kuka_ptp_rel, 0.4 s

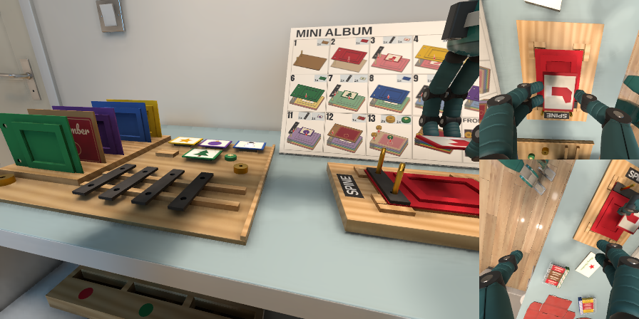R joints 98 70 -54 116 103 -102 29, 422 -194 1030, 0 0 -100, 75 66 0, 114, tips 0 -66 145, 12 65 147, -12 65 147. L joints 106 24 -66 71 87 -96 84, 522 -51 954, 1 -1 -100, -96 -27 -1, 46, tips 0 32 146, 12 -31 146, -12 -31 146. Torso joints 441. Base. Head 30 21. Camera 185 46 1020, 81 47 -36, 50 -87 0

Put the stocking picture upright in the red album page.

R: GRIP(114.1)
L: PTP_REL {A1 -0.18, A2 -0.36, A3 -0.12, A4 -0.43, A5 -0.25, A6 0.24, A7 -0.16}
L: GRIP(31.1)
